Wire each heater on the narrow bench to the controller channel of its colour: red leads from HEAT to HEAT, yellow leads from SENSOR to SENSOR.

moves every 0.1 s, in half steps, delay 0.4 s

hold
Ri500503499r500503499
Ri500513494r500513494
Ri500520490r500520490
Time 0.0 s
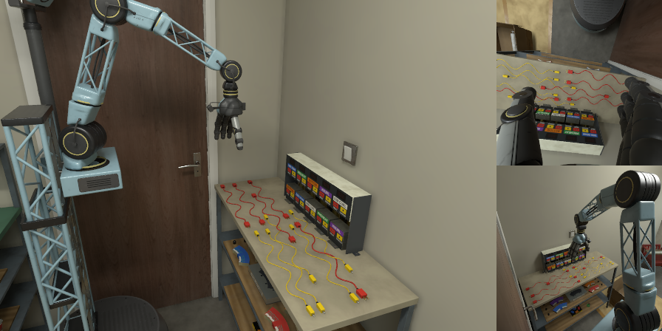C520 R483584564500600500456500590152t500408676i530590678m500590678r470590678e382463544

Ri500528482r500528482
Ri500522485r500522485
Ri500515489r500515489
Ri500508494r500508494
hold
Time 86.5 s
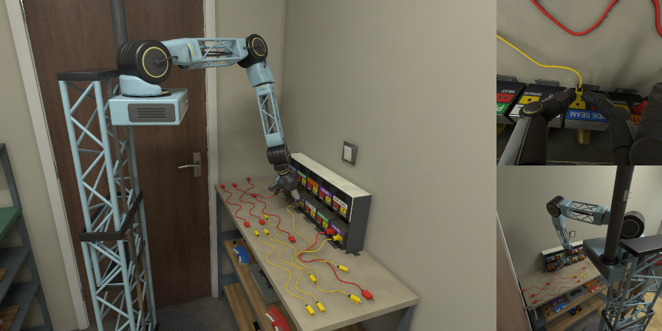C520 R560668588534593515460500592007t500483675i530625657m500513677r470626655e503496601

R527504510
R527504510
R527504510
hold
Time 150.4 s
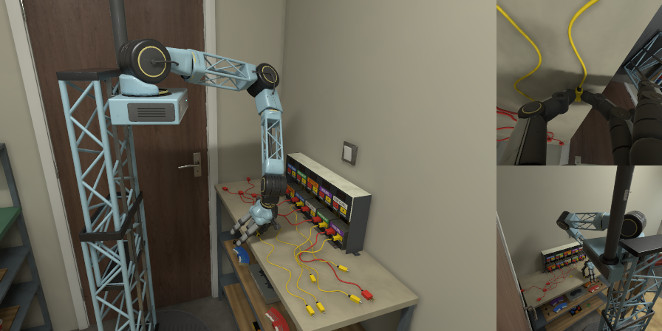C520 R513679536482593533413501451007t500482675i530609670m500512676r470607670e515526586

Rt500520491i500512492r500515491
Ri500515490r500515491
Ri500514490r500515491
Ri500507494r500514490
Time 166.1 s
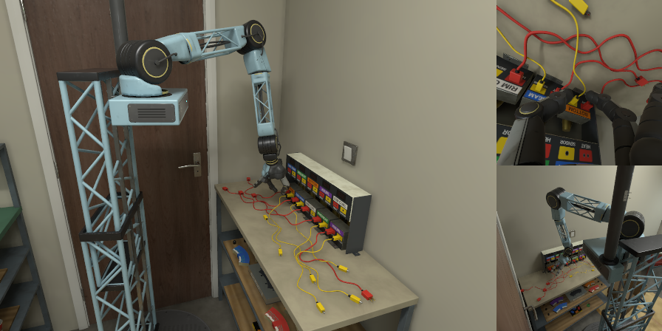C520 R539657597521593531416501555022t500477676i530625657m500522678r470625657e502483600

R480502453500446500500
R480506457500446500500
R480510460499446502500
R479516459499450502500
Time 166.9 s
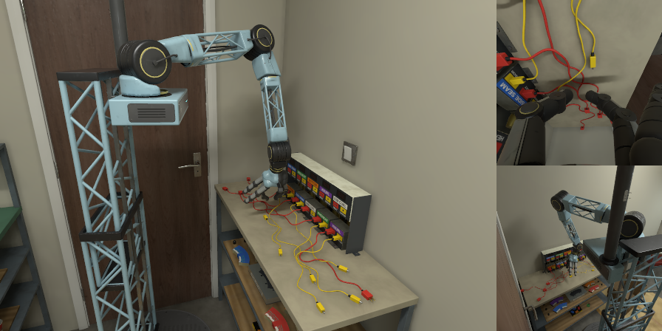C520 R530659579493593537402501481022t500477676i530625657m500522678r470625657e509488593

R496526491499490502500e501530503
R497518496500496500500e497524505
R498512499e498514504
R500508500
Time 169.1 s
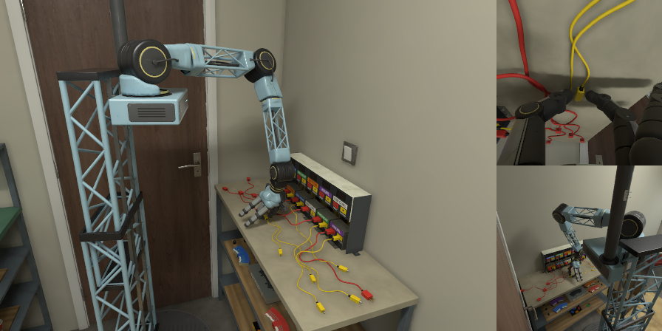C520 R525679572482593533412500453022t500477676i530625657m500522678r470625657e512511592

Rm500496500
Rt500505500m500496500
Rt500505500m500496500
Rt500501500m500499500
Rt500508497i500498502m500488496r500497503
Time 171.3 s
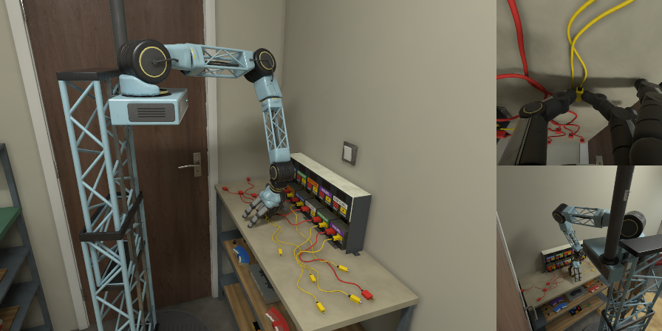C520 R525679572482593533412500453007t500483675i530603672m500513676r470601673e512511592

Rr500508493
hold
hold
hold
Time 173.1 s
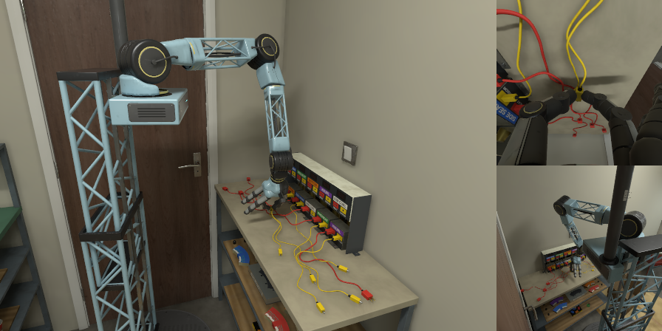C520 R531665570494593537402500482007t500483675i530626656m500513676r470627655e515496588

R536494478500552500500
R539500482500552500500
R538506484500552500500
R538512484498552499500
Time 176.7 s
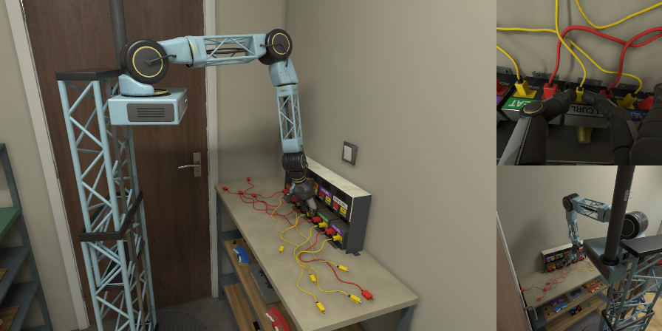C520 R573668565533593516457500590007t500484675i530626656m500514676r470627655e526493571

R498500499
R495500497
R493500496
R493500496
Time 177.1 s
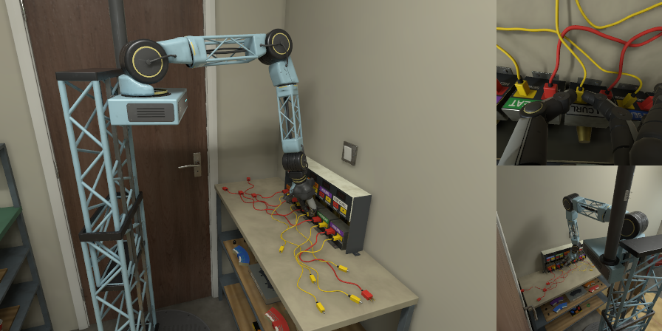C520 R573668565533593516457499590007t500484675i530626656m500514676r470627655e525493571

R493500496
hold
hold
Rt500490500m500506499
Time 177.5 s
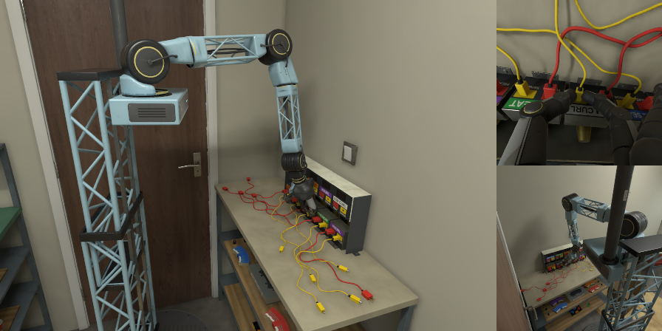C520 R573668565534593517457499590007t500484675i530626656m500514676r470627655e525493572

Rt500487500
Rt500488499m500507499
Rt500491499m500508499
Rt500499500m500505501
Rt500503501m500501502
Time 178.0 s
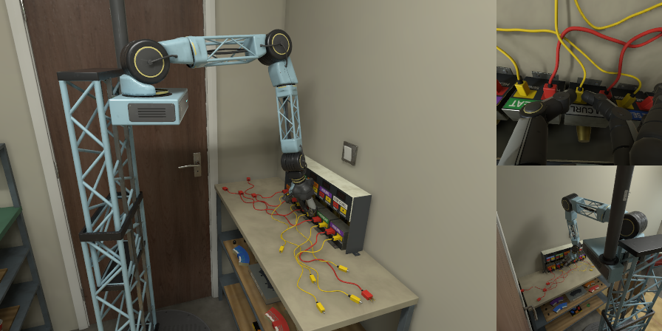C520 R572668565534593517457499590011t500481675i530626656m500515676r470627655e525493572

Rm500498502
Rm500498502
hold
hold
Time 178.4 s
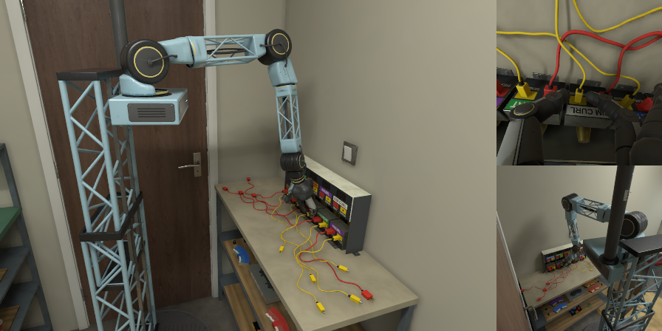C520 R572668564534593517457500590028t500472674i530626656m500523676r470627655e525493572

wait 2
R491492495i500499501m500499500r500498502
R484482492t500503499i500497503m500494498r500497503
R473476486500506500500t500500501i500499501m500501500r500498502
R466476482500512500500t500501500m500501500
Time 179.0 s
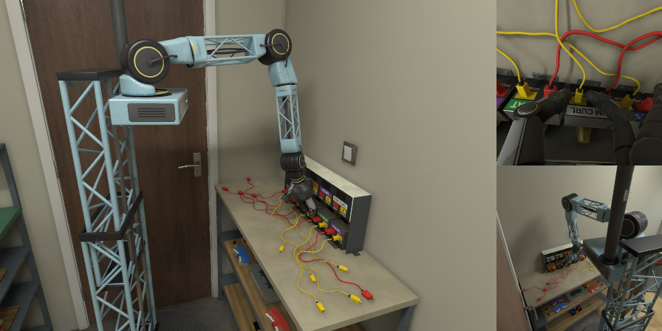C520 R572668564534593517457500590023t500475675i530626656m500521678r470627655e525493572

R464480479500520500500m500503501
R466482475500530500500t500501500
R465486472498538499500
R465488472498544499500
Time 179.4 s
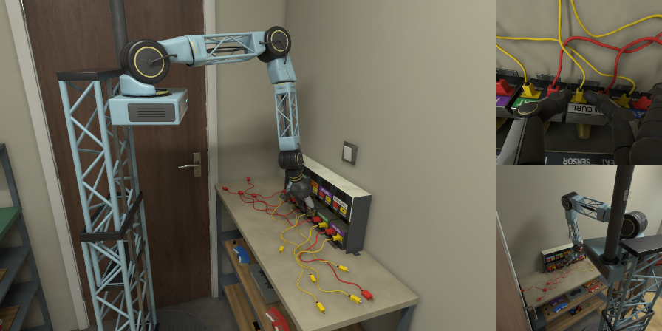C520 R568665562534593516458500591019t500476675i530624657m500518677r470625657e524490574

R465488472500548500500
R468490470500550500500
R468492467499550502500
R467492469499550502500
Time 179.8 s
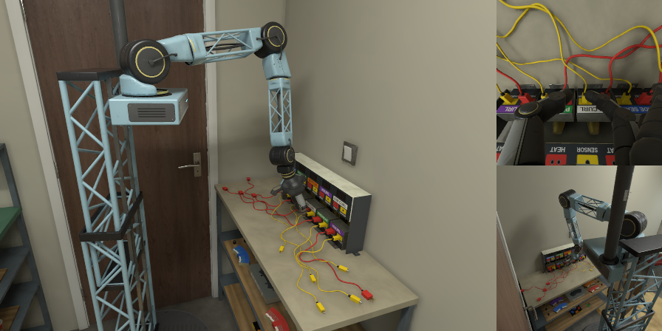C520 R560661556537593507482500598021t500476676i530624657m500521678r470624657e518486581

R469494468498552499500
R473494465498552499500
R471496464499550502500
R474496464499550502500
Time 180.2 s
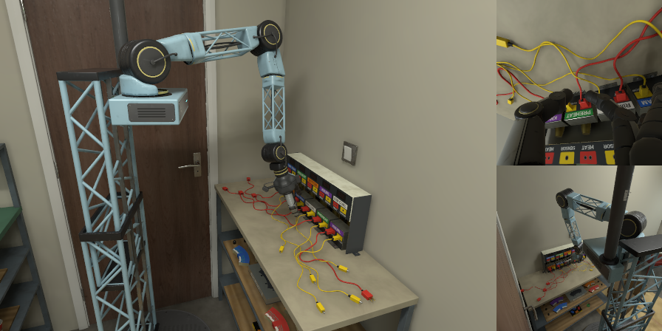C520 R554659550537593495515499599021t500477676i530624657m500521678r470624657e516484584

R475496462500550500500
R477496463498550499500
R479498459497550501500
R481500458499550502500
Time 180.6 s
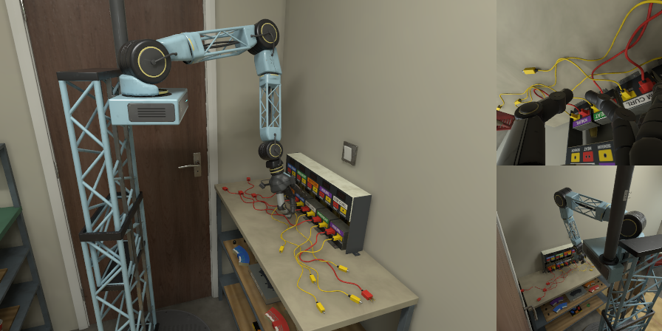C520 R546658541531593480556499583021t500477676i530624657m500521678r470624657e513483587

R482500457500550500500
R485502456500550500500
R488504455499550502500
R492506455499550502500
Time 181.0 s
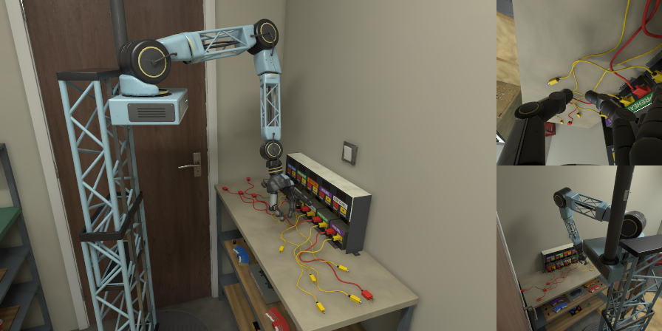C520 R541657533521593469583500556021t500477676i530624657m500521678r470624657e513483587

R497512455500550500500
R498520456500546500500
R502528462500538500500
R503534472500528500500
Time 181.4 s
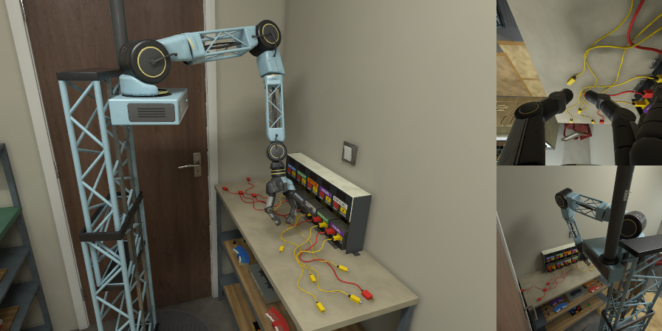C520 R538658524510593464597500525021t500477676i530624657m500521678r470624657e515485585

R502532483500518500500
R502526492500510500500
R502518496
R500512500
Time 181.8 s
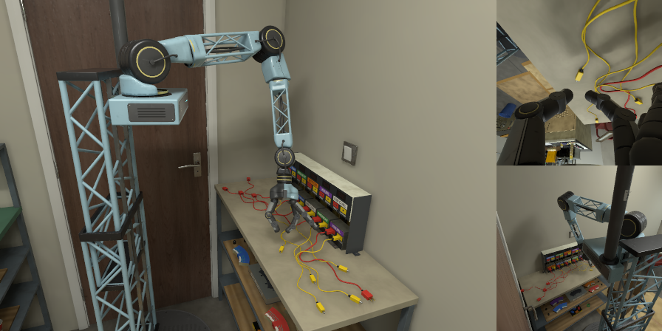C520 R537662515497593463600500491021t500477676i530624657m500521678r470624657e520491581

R500508500500500500500
R500506500
R500502500
hold
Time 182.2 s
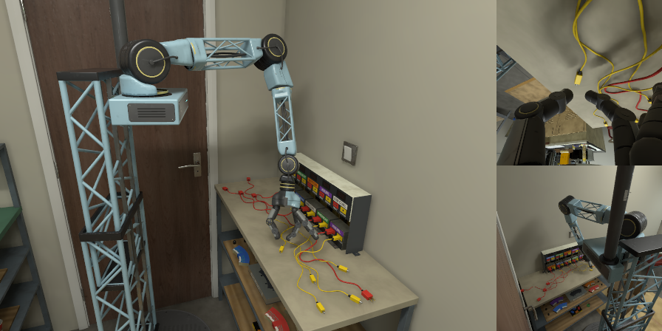C520 R538668513493593463598500482021t500477676i530624657m500521678r470624657e521498579

hold
R500514500
R499530502
R499536502
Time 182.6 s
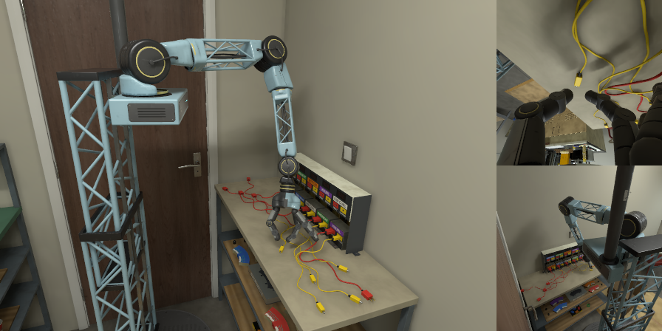C520 R538669513493593463598500481021t500477676i530624657m500521678r470624657e521499579

R500534500
R498528499
R498520499
R500512500
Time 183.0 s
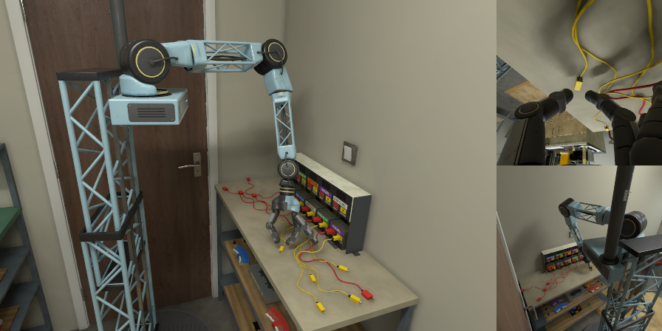C520 R538673513493593463598500482021t500477676i530624657m500521678r470624657e522502579

R502508501
hold
hold
Rt500503500m500497500
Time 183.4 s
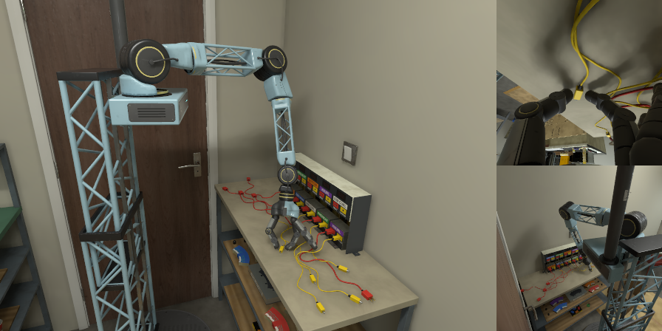C520 R538679513493593463598500482021t500477676i530625657m500521678r470624657e522509579

Rt500504500m500495500
hold
Rt500504500m500495500
Rt500504500
R501504498t500504500
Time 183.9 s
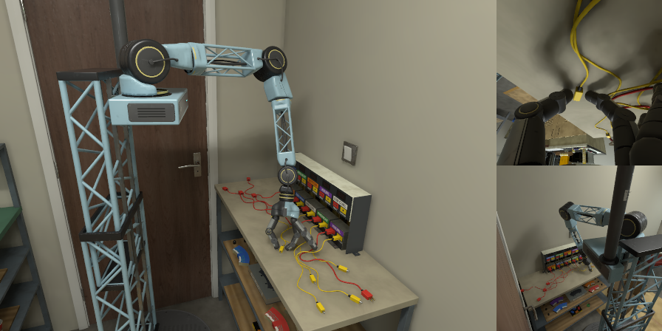C520 R538679513493593463598501482020t500477676i530625657m500520678r470624657e522509579

Rt500501500m500499500
Rt500509497i500497503m500485494r500498501
Rt500519492i500494505m500470485r500495504
Rt500526487i500493506m500461477r500492506
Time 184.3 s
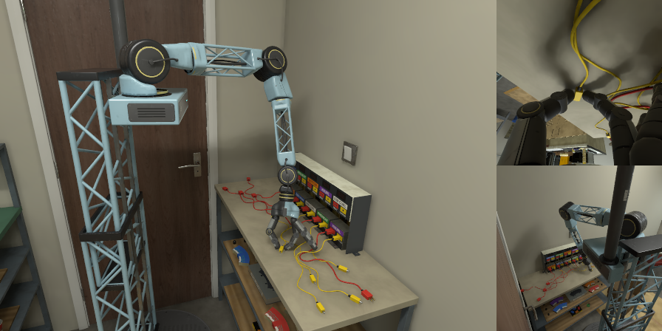C520 R538679513492593463598501482012t500480676i530625657m500515678r470624657e522509579

Rt500526488i500492506m500464479r500492506
Rt500525488i500492506m500466480r500492506
Rt500524489i500492506r500492505
Ri500492505r500492505
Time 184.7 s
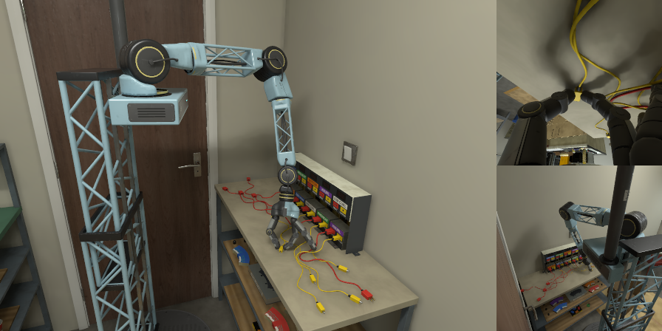C520 R538679513492593463598501482007t500481675i530621660m500511677r470620661e522509579

R501506498i500492505m500467481r500492505
Ri500492505r500492505
Ri500492505r500492505
Ri500492505r500492504
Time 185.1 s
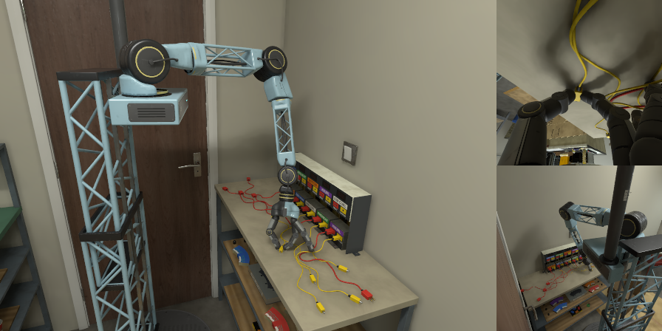C520 R538679513493593463598500482007t500481675i530613666m500511677r470610668e522509579

Ri500492505r500492504
Ri500511492r500514491
Ri500513490r500515491
Rr500515491
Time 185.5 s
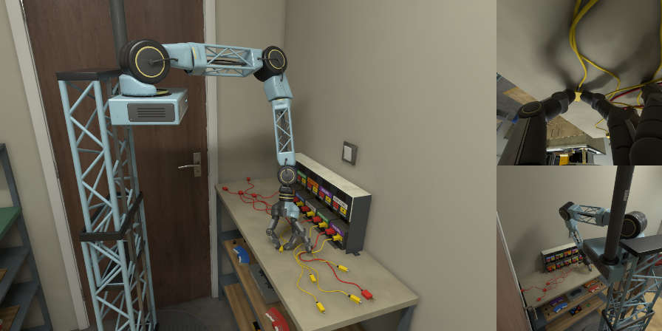C520 R538679513493593463598500482007t500481675i530610667m500512677r470602673e522509579

Ri500508493m500466481r500513490
Rr500511492
Rr500509493
Rr500505496
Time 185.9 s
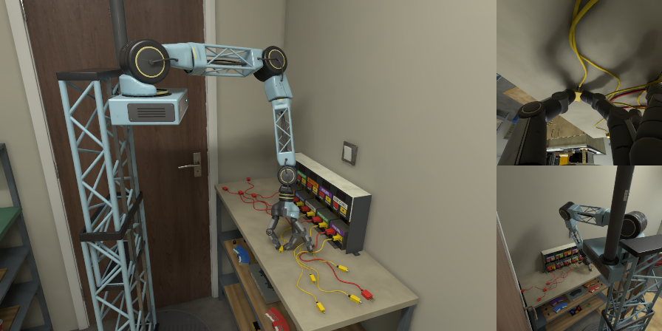C520 R538679513493593463598500482007t500481675i530621660m500512677r470612666e522509579

hold
hold
hold
R500498500
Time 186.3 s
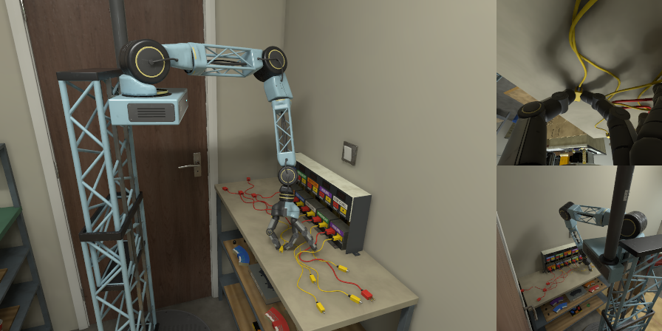C520 R538679513492593463598501482007t500481675i530625656m500512677r470624657e522509579

R500488500
R496472503501494498500
R494458508500488500500
R490454515500480500500
R490454524500472500500
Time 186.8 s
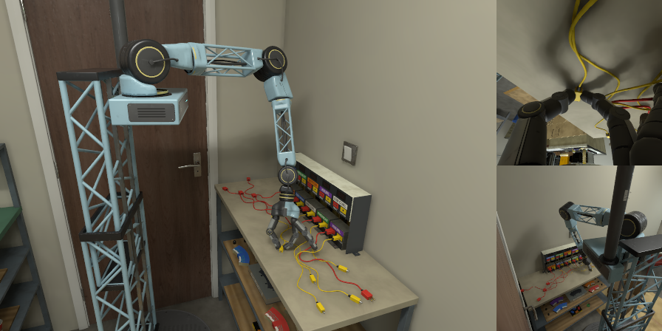C520 R538679513493593463598501482007t500481675i530625656m500512677r470624657e522509579

R490456531500462500500
R491458534500456500500
R493460535500452500500
R496462537498450499500
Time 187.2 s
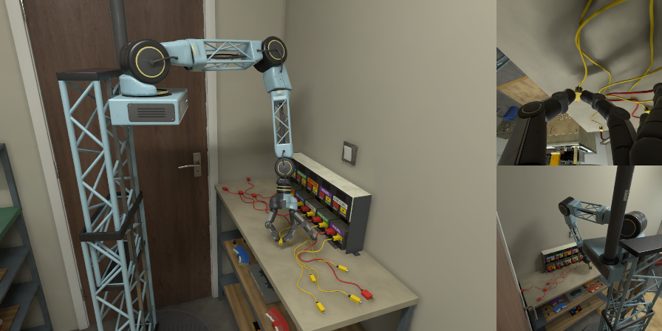C520 R536669516499593463600500496007t500481675i530625656m500512677r470624657e521497580

R502466539498450499500
R502466539499450502500e482464513
R506466540499450502500
R510468537500452500500
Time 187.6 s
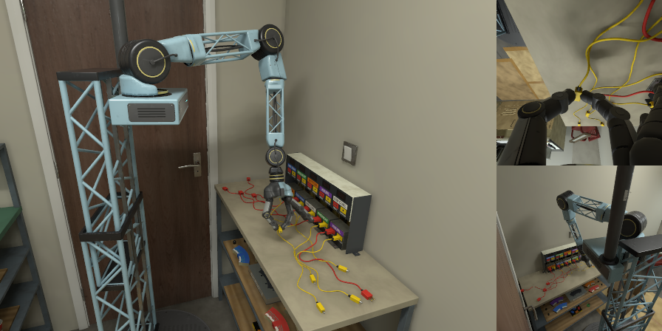C520 R535661523510593464596500527007t500481675i530625656m500512677r470624657e518488582

R513470539500452500500
R515470540500450500500
R517470536500450500500
R520472535500450500500
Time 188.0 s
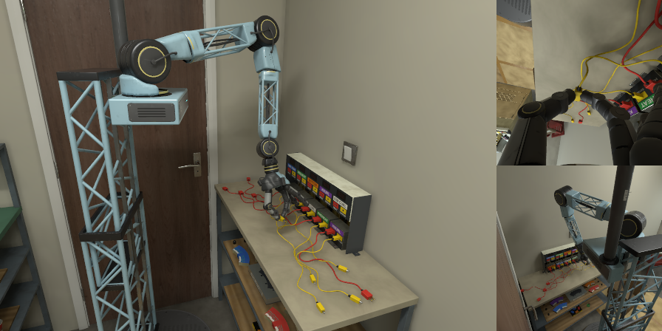C520 R537652533524593471576500565007t500481675i530625656m500512677r470624657e512478587

R522474535502450501500
R524474535502450501500
R530476534501450498500
R531476532501450498500
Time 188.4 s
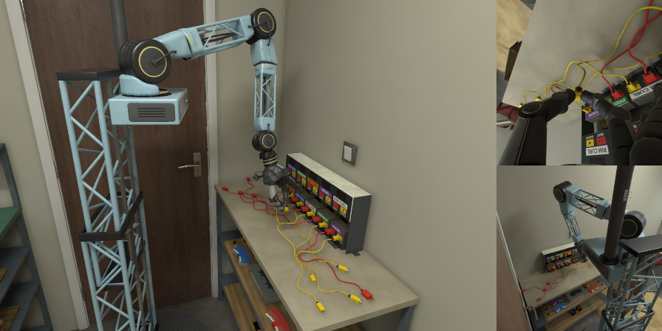C520 R540646541533593482546501589007t500481675i530625656m500512677r470624657e509472588

R531478532500450500500
R535480532502452501500
R539484530502452501500
R541488529500454500500
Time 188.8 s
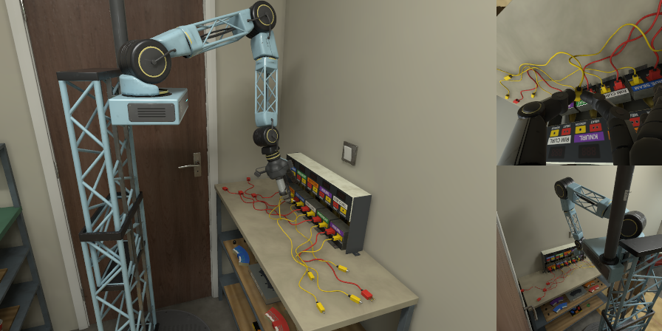C520 R546641549537593496510500600007t500481675i530625656m500512677r470624657e510466585

R542492527500462500500
R540496523502472501500
R533502515502482501500
R522504509502490501500
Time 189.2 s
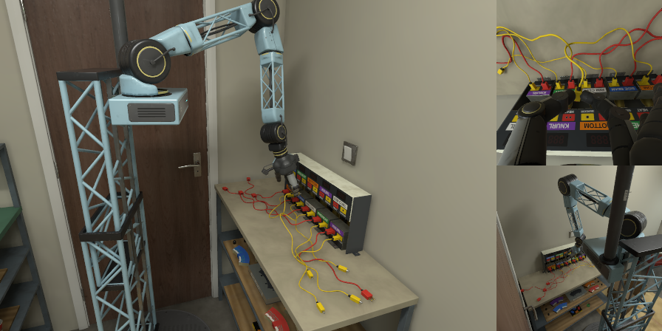C520 R553637556536593508477500597007t500481675i530625656m500512677r470624657e512463579

R514504507
R507502504501498498500
R504502500
hold
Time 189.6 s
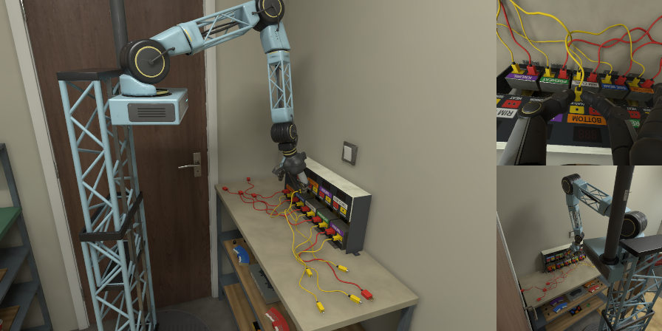C520 R562637561534593515459500591007t500481675i530625656m500512677r470624657e516461572

hold
hold
R509500505
R516500508500498500500
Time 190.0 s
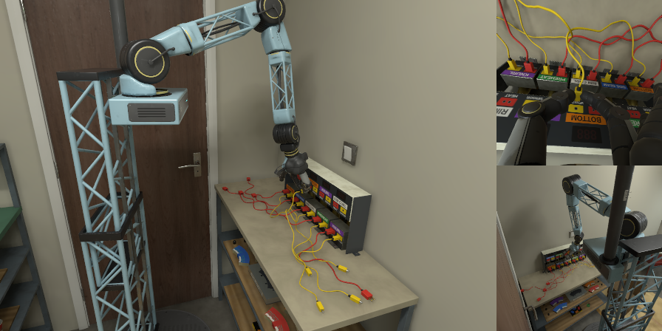C520 R563638561534593516458500591007t500481675i530625656m500512677r470624657e517462571

R519500508
R519500508500498500500
R520500509
R519500508
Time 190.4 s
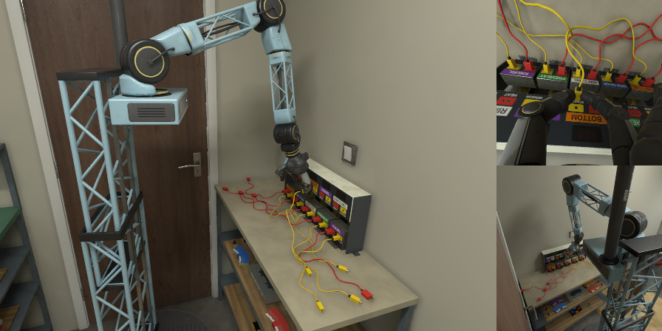C520 R565638562534593516457500590007t500481675i530625656m500512677r470624657e517462571

R519500508
R520498506
R518500505
R516500504
